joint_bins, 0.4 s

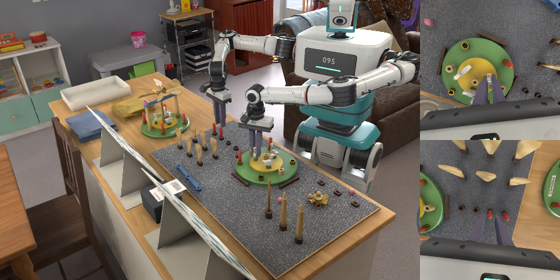R joints 108 91 -114 124 -94 84 -132, 327 -405 101, 0 0 -100, -26 -97 0, 29. L joints 89 -16 -100 65 -87 81 96, 409 -152 77, 0 0 -100, 26 -96 0, 12. Torso joints 388. Base. Camera 1406 550 889, -62 -59 -52, -66 75 -7

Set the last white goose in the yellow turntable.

114 124 120 124 117 108 129 59 127 128 127 128 127 127 128 0 128 128 128 128
